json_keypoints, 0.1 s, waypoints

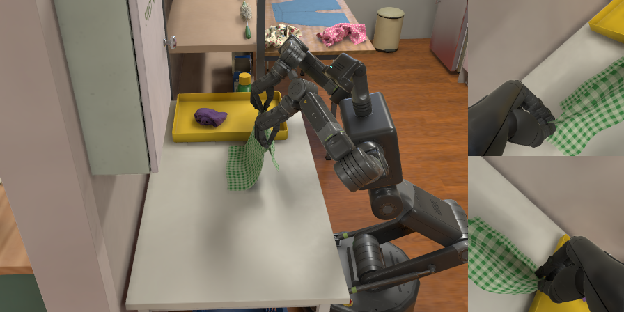R 458 8 1072, 1 0 -100, 98 19 1, 0, tips 12 37 125, 24 47 125, 2 51 126, -13 47 121, -28 49 109. L 437 224 1073, 1 -1 -100, -100 -1 -1, 0, tips 15 -38 124, 19 -50 125, 4 -49 125, -12 -47 121, -28 -49 109. Base. Camera 432 1618 1976, 7 -82 -57, -100 -7 -2
{"right": {"points": [456.5, 7.9, 1192.2, 448.3, 6.4, 1072.1, 468.0, 10.1, 1072.3], "thumb": [11.9, 36.8, 124.6], "index": [24.5, 47.5, 124.7], "middle": [2.5, 51.0, 125.7], "ring": [-12.7, 46.6, 121.4], "little": [-27.8, 49.0, 109.3]}, "left": {"points": [435.4, 225.1, 1193.0, 426.7, 224.2, 1072.9, 446.7, 224.5, 1073.1], "thumb": [14.7, -38.0, 124.2], "index": [19.5, -50.0, 125.4], "middle": [4.4, -48.7, 124.5], "ring": [-12.5, -46.9, 121.1], "little": [-27.6, -48.9, 109.2]}, "base": [0.0, 0.0, 0.000]}

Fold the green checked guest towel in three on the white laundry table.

{"right": {"points": [463.6, 7.6, 1290.1, 454.6, 5.8, 1170.1, 474.3, 9.5, 1170.2], "thumb": [18.7, 67.6, 111.3], "index": [18.9, 34.2, 118.4], "middle": [4.4, 41.4, 120.9], "ring": [-12.7, 46.5, 121.3], "little": [-27.5, 49.4, 109.3]}, "left": {"points": [442.4, 226.9, 1290.9, 433.4, 226.7, 1170.8, 453.4, 227.1, 1171.0], "thumb": [18.2, -66.5, 111.1], "index": [19.5, -32.8, 117.3], "middle": [4.8, -42.2, 120.8], "ring": [-12.5, -47.7, 121.1], "little": [-27.6, -48.8, 109.2]}, "base": [-0.1, 0.1, 0.000]}
